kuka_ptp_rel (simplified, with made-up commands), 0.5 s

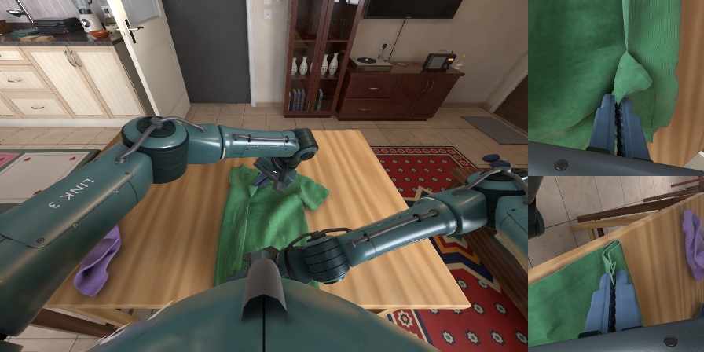R joints 72 33 -113 132 31 -28 -59, 239 64 830, -1 79 -61, -1 61 79, 3. L joints 86 -9 -108 58 74 -98 -135, 522 17 833, 17 52 -84, 33 77 54, 5. Torso joints 349. Base. Head 0 45. Camera 111 0 1279, 71 0 -71, 0 -100 0

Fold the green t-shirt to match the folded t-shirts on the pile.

R: PTP_REL {A1 -0.53, A2 -0.58, A3 0.57, A4 -0.36, A5 0.02, A6 -0.53, A7 0.65}
R: GRIP(0.0)
L: PTP_REL {A1 0.17, A2 1.37, A3 0.00, A4 1.71, A5 -0.16, A6 0.05, A7 0.39}
L: GRIP(0.0)
